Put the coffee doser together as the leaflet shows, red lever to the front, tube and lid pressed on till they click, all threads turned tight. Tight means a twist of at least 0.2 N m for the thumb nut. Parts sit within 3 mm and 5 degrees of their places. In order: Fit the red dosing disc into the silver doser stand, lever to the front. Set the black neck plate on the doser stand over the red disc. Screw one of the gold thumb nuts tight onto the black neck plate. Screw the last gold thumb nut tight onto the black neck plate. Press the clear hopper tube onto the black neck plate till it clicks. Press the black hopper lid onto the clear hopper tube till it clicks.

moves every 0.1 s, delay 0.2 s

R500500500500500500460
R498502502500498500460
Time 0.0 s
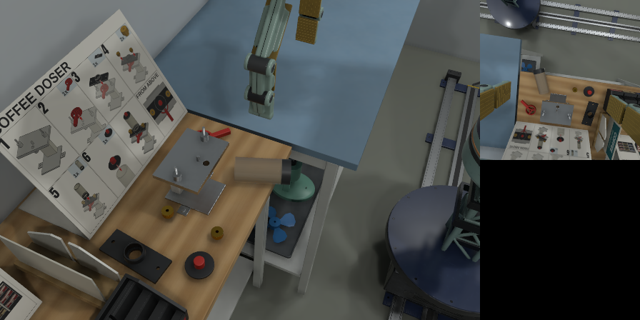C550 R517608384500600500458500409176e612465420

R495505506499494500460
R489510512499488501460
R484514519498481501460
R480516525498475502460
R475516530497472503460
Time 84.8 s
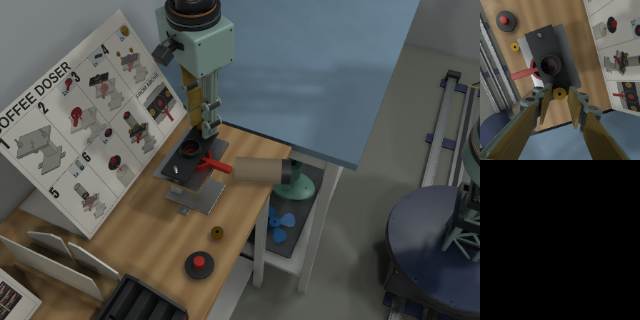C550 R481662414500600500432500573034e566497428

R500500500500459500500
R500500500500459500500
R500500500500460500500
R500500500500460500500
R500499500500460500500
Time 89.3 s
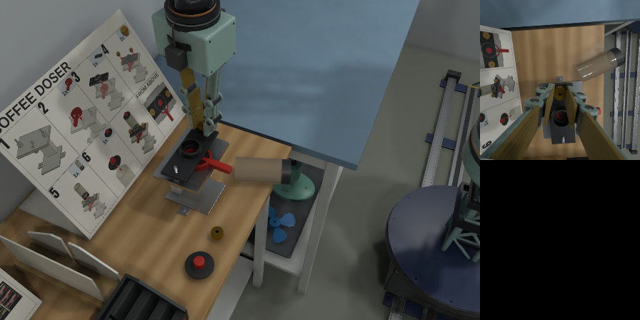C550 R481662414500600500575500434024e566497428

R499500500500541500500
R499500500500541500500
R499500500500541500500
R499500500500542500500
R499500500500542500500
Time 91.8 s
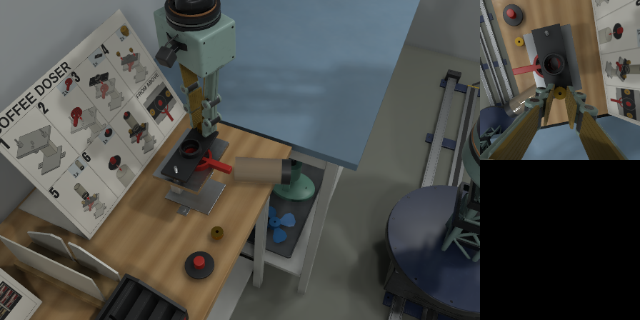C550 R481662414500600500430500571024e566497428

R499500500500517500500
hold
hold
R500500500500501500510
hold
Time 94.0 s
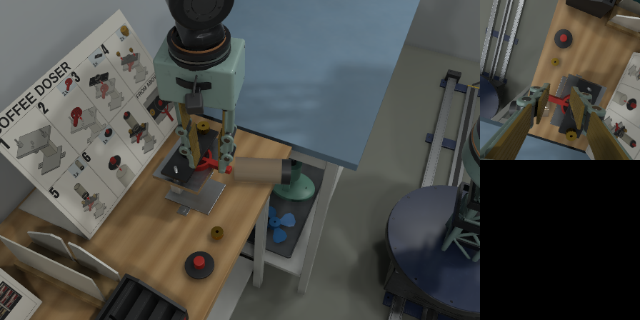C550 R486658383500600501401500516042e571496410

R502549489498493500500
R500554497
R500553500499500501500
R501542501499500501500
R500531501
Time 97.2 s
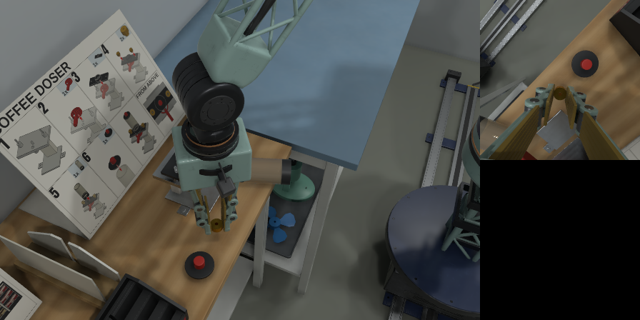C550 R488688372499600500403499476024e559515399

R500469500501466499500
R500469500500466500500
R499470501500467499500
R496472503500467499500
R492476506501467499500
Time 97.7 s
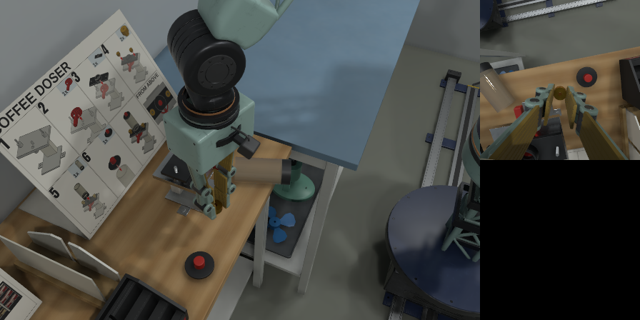C550 R488672372499600500435499424024e566505402

R487481510501467500500
R482485513500468500500
R480487516500468500500
R479487516500468500500
R479487517500468500500
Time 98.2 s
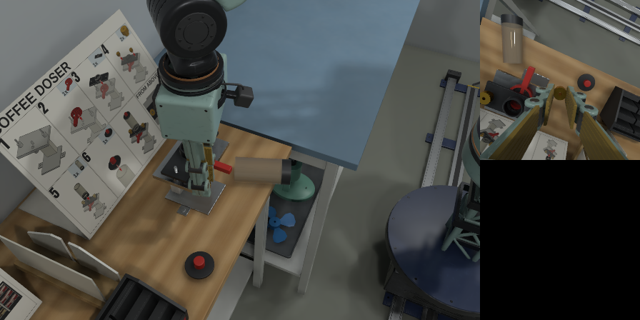C550 R482661377500600500490500400024e568501406

R479488516501469501500
R481491515501471501500
R484494513501474501500
R488500509500482501500
R493505505500490500500
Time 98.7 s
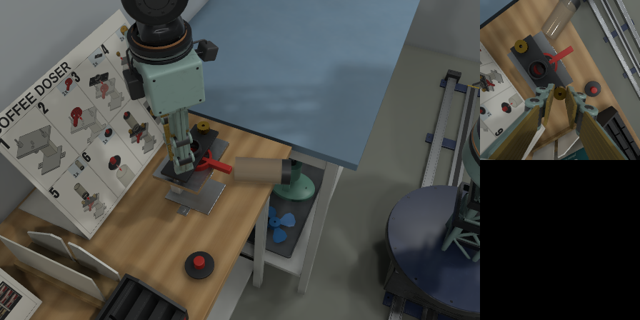C550 R471655385500600500546500411024e564503412

R497506502500496501500
R499504501
hold
hold
hold
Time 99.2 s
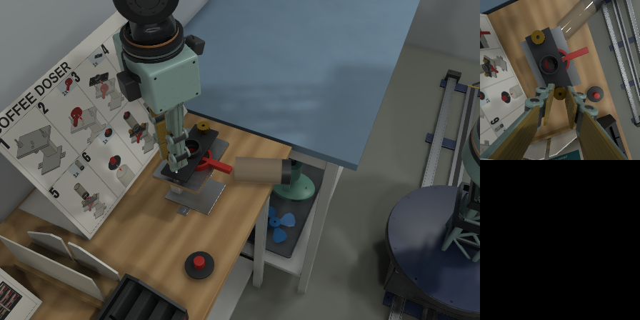C550 R469656387500600500558500418024e562505413

R500501500
R500502500
R500505500
R500507500
R500509500
R500508500
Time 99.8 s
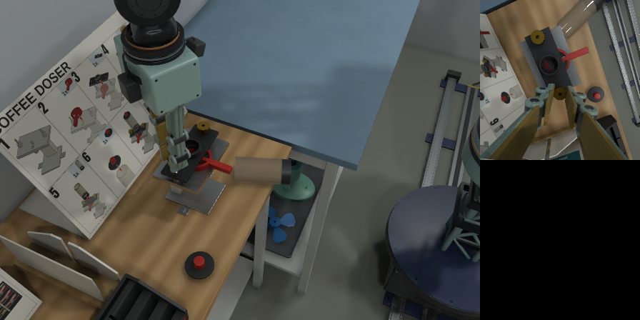C550 R469658387500600500557500418024e562505413

R500507500
R500505500
R500503500
hold
hold
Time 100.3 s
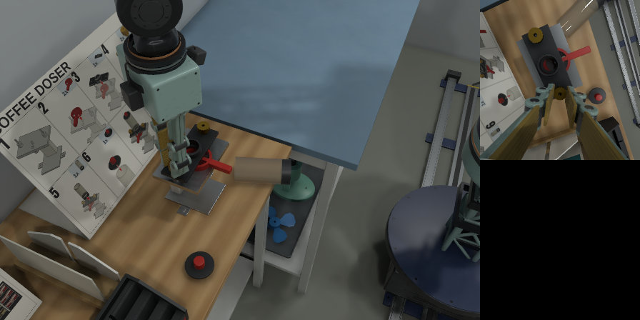C550 R469661387500600500557500418024e561507413

R500501500500517500500
R500501500500535500500
R500501500500542500500
R500501500500541500500
R500501500500541500500
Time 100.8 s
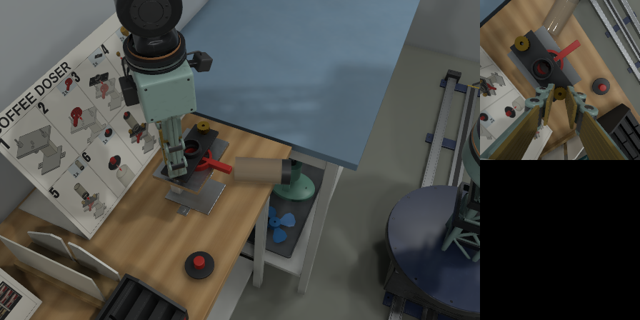C550 R469661387500600500528500404024e561507413

R500501500500541500500
R500501500499541500500
R500501500499541500500
R500501500500541500500
R500501500500540500500
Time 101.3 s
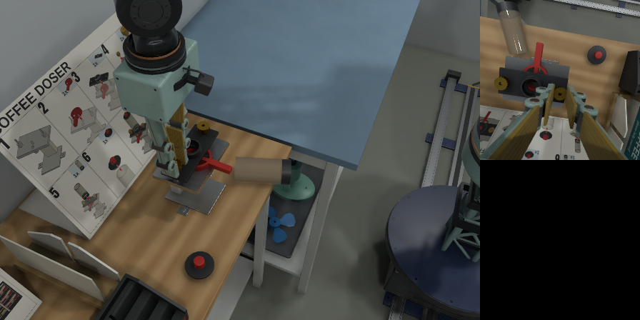C550 R469661387500600500453500411024e561507413

R500501500499541500500
R500501500499541500500
R500501500500541500500
R500501500500540500500
R500501500500540500500
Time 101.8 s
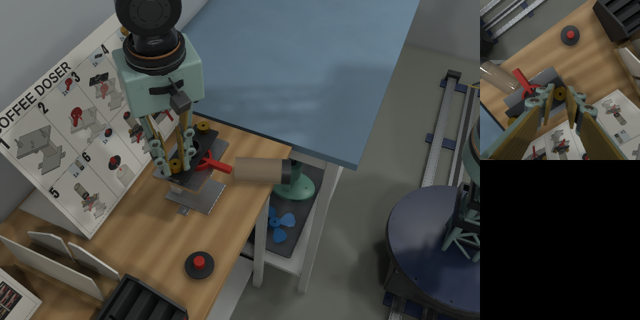C550 R469661387500600500405500468024e560507413

R500501500500541500500
R500501499500541500500
R499501500499541500500
R499501500499541500500
R499501500500541500500
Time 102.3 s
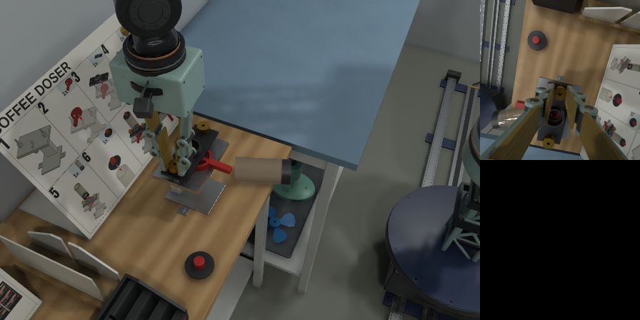C550 R469661387500600500409500542024e560507413

R499501500500540500500
R499501500500531500510
R499501500500515500500
R499501500500504500500
hold
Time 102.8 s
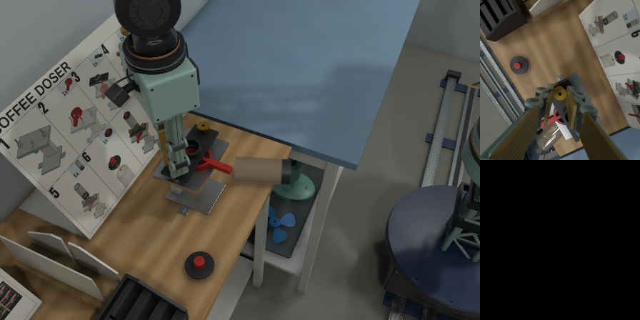C550 R469662387500600500454500589024e560507413

hold
hold
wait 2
R500500500500483500500
R500500500500466500500
R500500500500459500500
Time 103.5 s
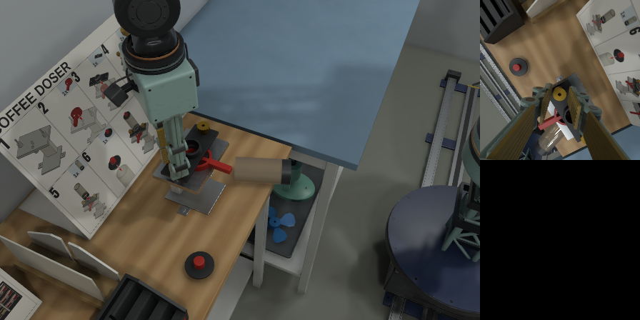C550 R469662387500600500455500589034e560507413

R500500500500459500500
R500500500500459500500
R500500500500459500500
R500500500500459500500
R500500500500459500500
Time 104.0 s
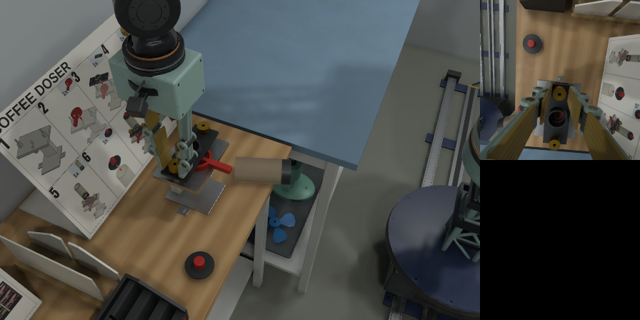C550 R469662387500600500408500539034e560507413

R500500500500460500500
R500500500500460500500
R500500500500459500500
R500500500500459500500
R500500500500459500500
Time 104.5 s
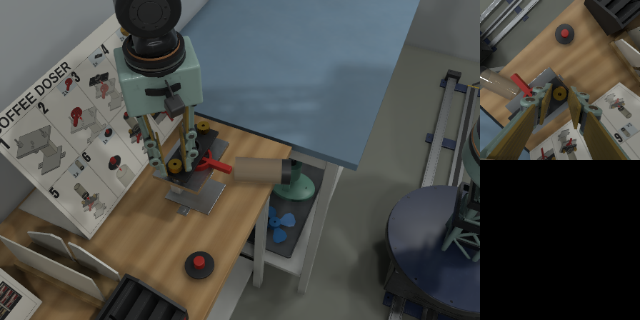C550 R469662387500600500406500465034e560507413

R500500500500460500500
R500500500500460500500
R500500500500459500500
R500500500500459500500
R500499500500460500500
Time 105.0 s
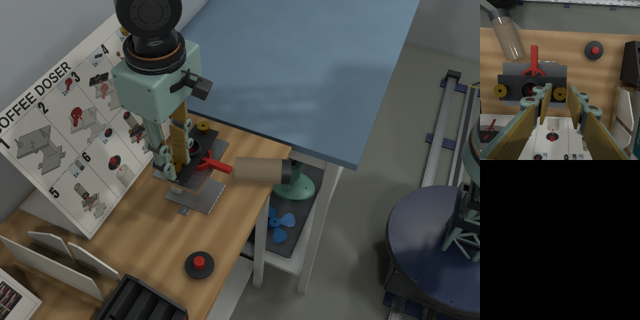C550 R469662387500600500456500410034e560507413

R500499500500459500500
R500500500500459500500
R500501500500459500500
R500500500500460500500
R500500500500460500500
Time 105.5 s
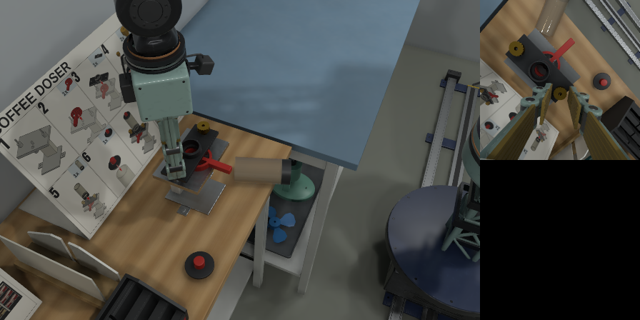C550 R469662387500600500531500405034e560507413

R500500500500459500500
R500500500500459500500
R500500500500459500500
R500500500500459500500
R500500500500459500500
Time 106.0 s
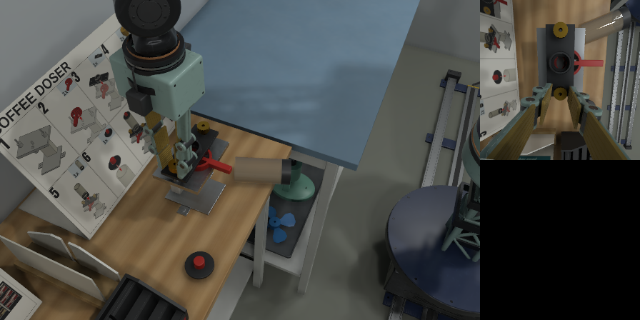C550 R469662387500600500588500452034e560507413

R500500500500460500500
R500500500500460500500
R500500500500459500500
R500500500500459501500
R500500500500460501500
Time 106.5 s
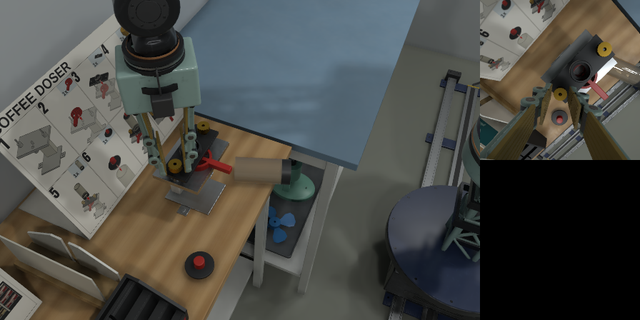C550 R469662387501600500597500526034e560507413

R500500500500459500500
R500500500500459500500
R500500500500459500500
R501500500500460500500
R500500500500465500500
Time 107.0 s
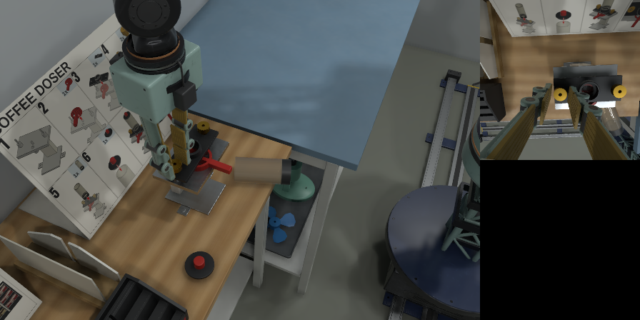C550 R469662387500600500552500586034e560507413

R500500500500479500500
hold
hold
R500500500500501500481
hold
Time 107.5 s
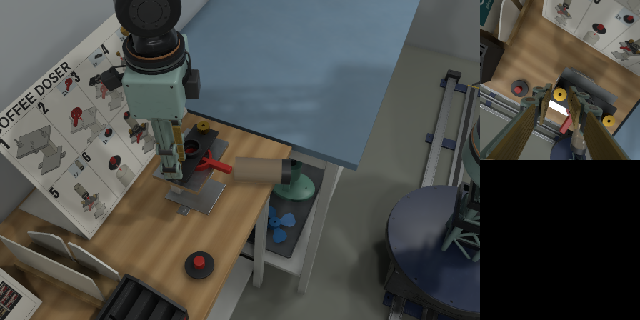C550 R469662387500600500505500600034e560507413

hold
hold
hold
hold
R500500500500505500500
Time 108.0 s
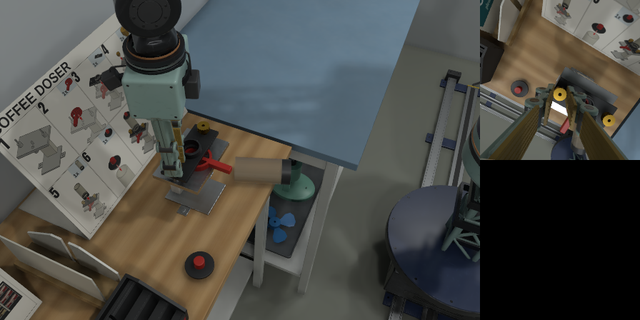C550 R469662387500600500506500600024e560507413

R500500500500520500500
R500500500500534500500
R500500500500540500500
R500500500500541500500
R500500500500541500500
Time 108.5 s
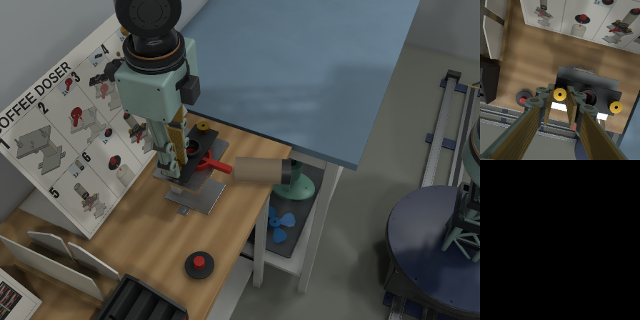C550 R469662387500600500540500592024e560507413

R500500500500541500500
R500500500500540500500
R500500500500541500500
R500500500500541500500
R500500500500541500500
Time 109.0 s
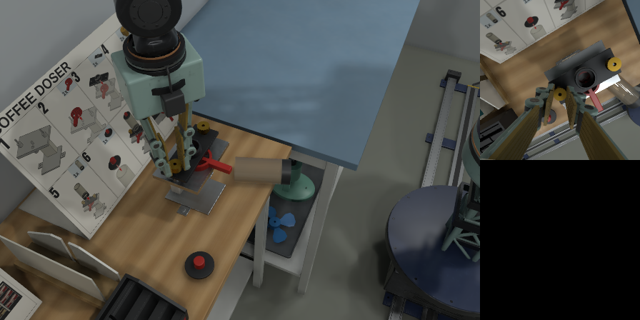C550 R469662387500600500592500539024e560507413

R500500500500541500500
R500500500500541500500
R500500500500540500500
R499500500500540500500
R499500500500541500500
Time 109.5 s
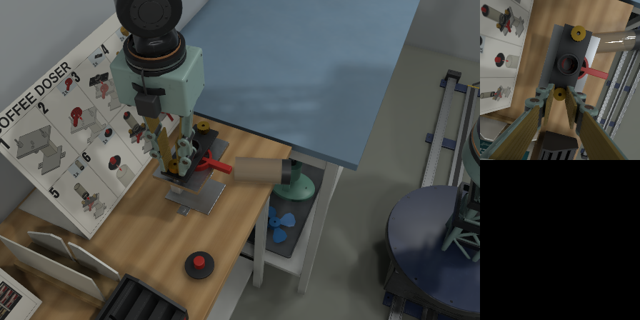C550 R469662387500600500593500465024e560507413

R499500500500541500500
R499500500500541500500
R499500500500541500500
R499500500500541500500
R499500500500541500500
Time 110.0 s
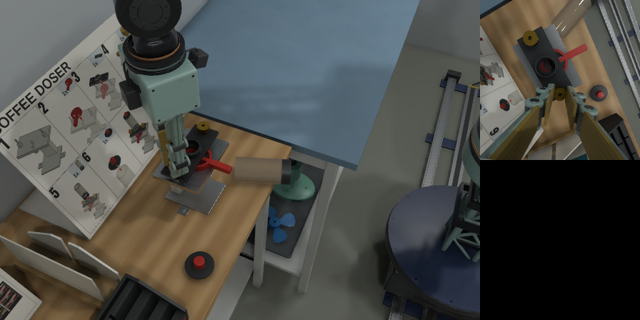C550 R469662387500600500543500410024e560507413

R499500500500541500500
R499500500500540500500
R499500500500540500500
R499500500500541501500
R499500500500541501500
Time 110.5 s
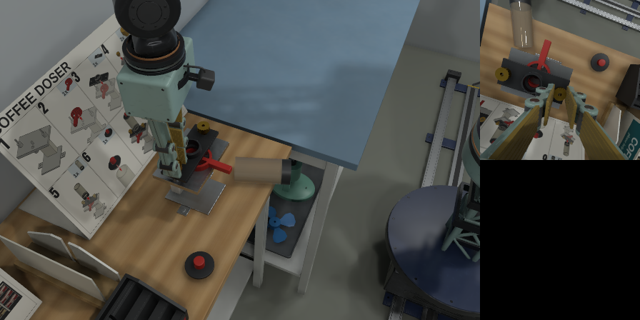C550 R469662387501600500469500405024e560507413

R499500500500541500500
R499500500500541500500
R499500500500541500500
R499500500500541500500
R499500501500541500500
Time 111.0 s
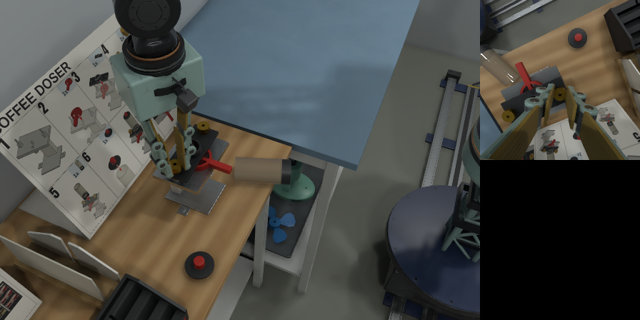C550 R469662387500600500412500453024e560507413

R500500501500540501500
R500500500500541501500
R500500500500541500500
R500500500500541500500
R500500501500541500500
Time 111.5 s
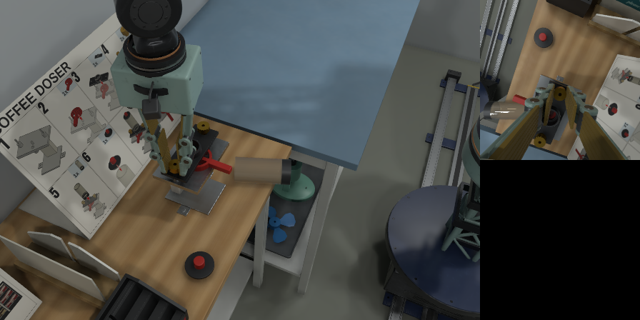C550 R469662387500600500404500527024e560507413

R500500500500541500500
R500500500500541500500
R500500500500533500510
R500500500500517500500
hold
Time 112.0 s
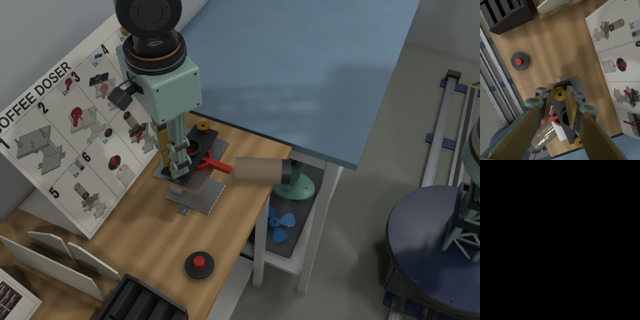C550 R469662387500600500448500585024e560507413

R500500500
hold
hold
R500500500500483500500
R500500500500466500500
R500500500500459500500
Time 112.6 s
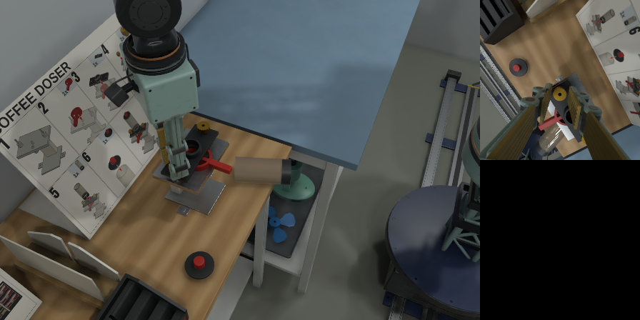C550 R469662387500600500456500590034e560507413

R500500500500459500500
R500500500500459500500
R500500500500459500500
R500500500500459500500
R500500500500459500500
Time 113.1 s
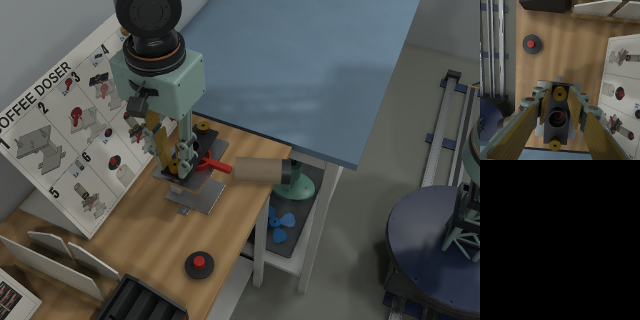C550 R469662387500600500408500540034e560507413

R500500500500459500500
R500500500500460500500
R500500500500460500500
R500500500500459500500
R500500500500459500500
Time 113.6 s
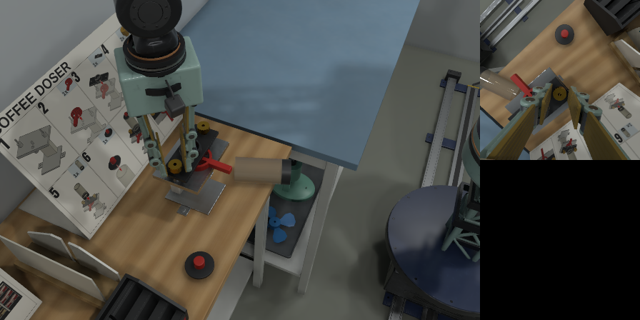C550 R469662387500600500406500465034e560507413

R500500500500459500500
R500499500500460500500
R500499500500460500500
R500500500500459500500
R500501500500459500500
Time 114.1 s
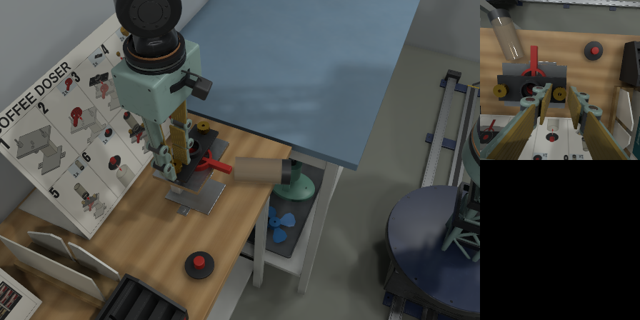C550 R469662387500600500456500410034e560507413

R500500500500459500500
R500499501500460500500
R500500501500460500500
R500500500500459500500
R500500499500459500500
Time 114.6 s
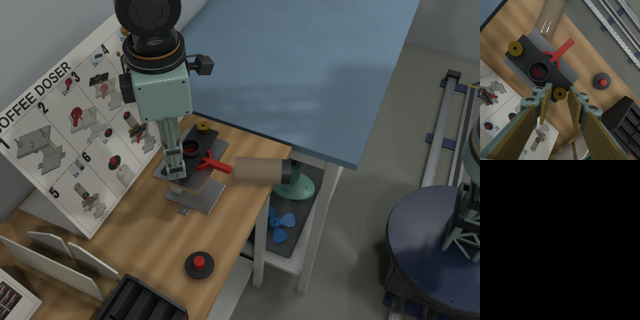C550 R469662387500600500530500405034e560507413

R500500500500459500500
R500500500500459500500
R500500500500459501500
R500500500500460501500
R500500500500460500500
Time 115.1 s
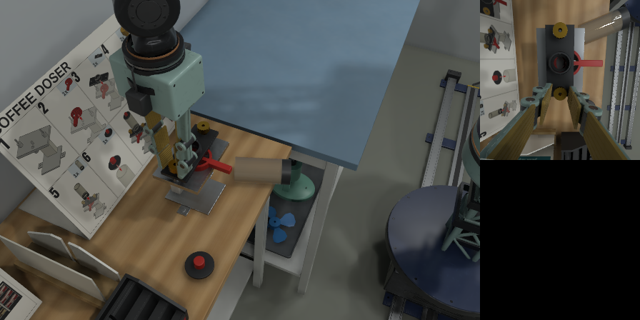C550 R469662387501600500588499452034e560507413

R500500500500459500500
R500500500500459500500
R500500500500460500500
R500500500500460500500
R500500500500459500500
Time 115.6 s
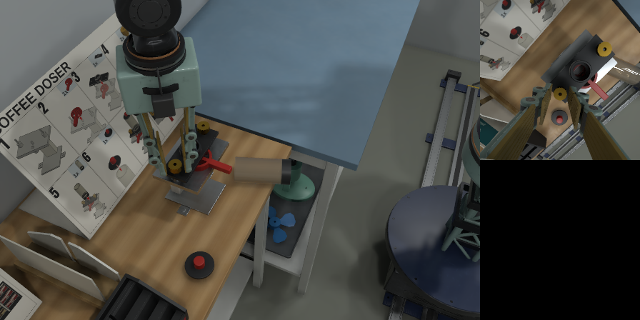C550 R469662387500600500596500526034e560507413

R500500500500459500500
R500500500500459500500
R500500500500460500500
R500499500500460500500
R500500500500465500500
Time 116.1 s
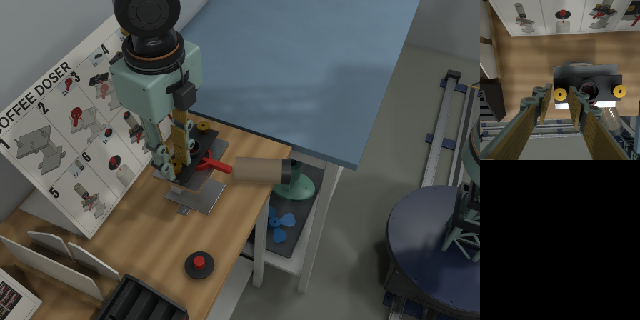C550 R469662387500600500552500586034e560507413

R500500500500479500500
hold
hold
R500500500500501500481
hold
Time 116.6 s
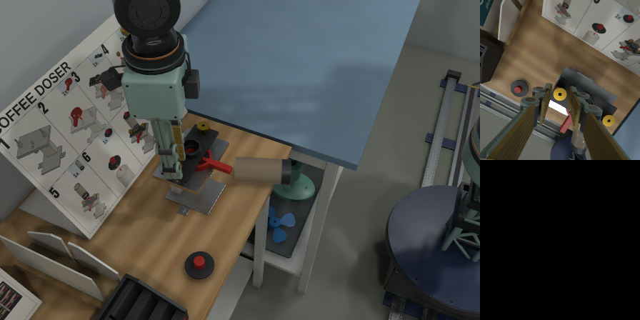C550 R469662387500600500505500600034e560507413

hold
hold
hold
hold
R500500500500505500500
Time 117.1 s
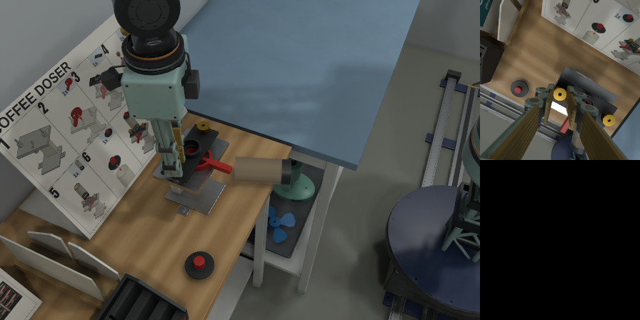C550 R469662387500600500506500600024e560507413

R500500500500520500500
R500500500500534500500
R500500500500540500500
R500500500500541500500
R500500500500541500500
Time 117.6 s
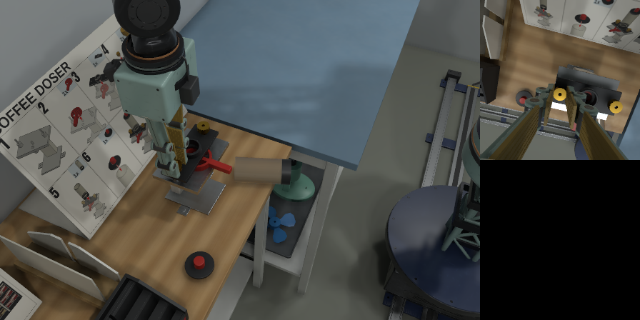C550 R469662387500600500540500592024e560507413

R500500500500541500500
R500500500500541500500
R500500500500541500500
R500500500500541500500
R500500500500540500500
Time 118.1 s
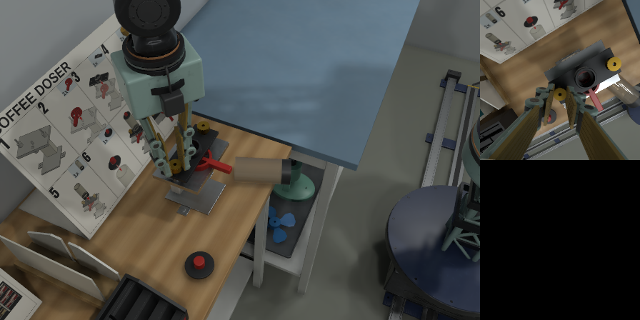C550 R469662387500600500592500539024e560507413

R500500500500540500500
R500500500500541500500
R500500500500541500500
R499500500500541500500
R499500500500540500500
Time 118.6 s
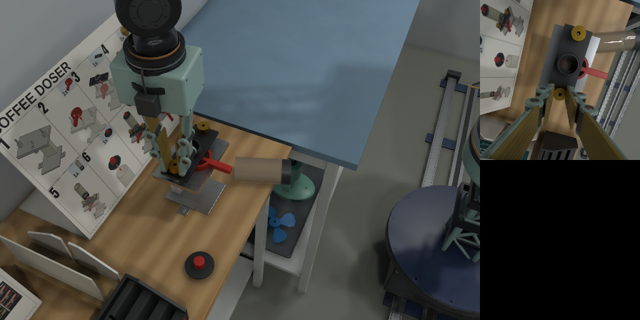C550 R469662387500600500593500464024e560507413

R499500500500541500500
R499500500500541500500
R499500500500540500500
R499500500500540500500
R499500500500541500500
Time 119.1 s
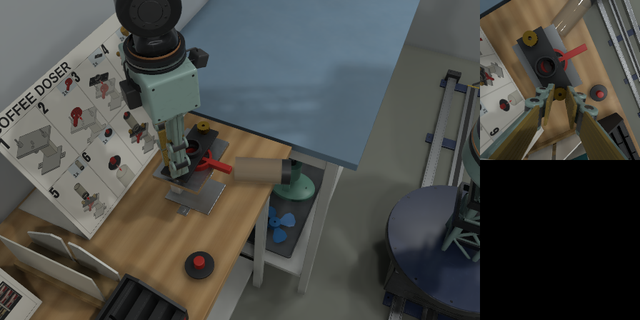C550 R469662387500600500543500410024e560507413

R499500500500541500500
R499500500500541500500
R499500500500541500500
R499500500500541500500
R499500500500541500500
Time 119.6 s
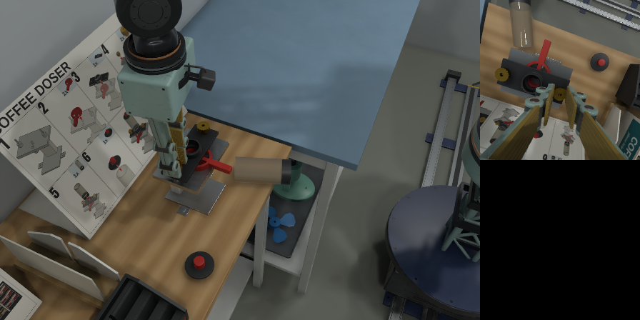C550 R469662387500600500469500405024e560507413

R499500500500540500500
R499500500500540500500
R499500500500541500500
R499500500500541500500
R499500501500541500500
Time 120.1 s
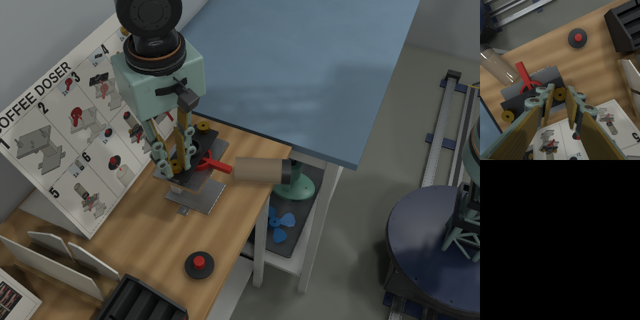C550 R469662387500600500412500452024e560507413

R499500501500540500500
R500500500500540500500
R500500500500541500500
R500500500500541500500
R500500501500541500500
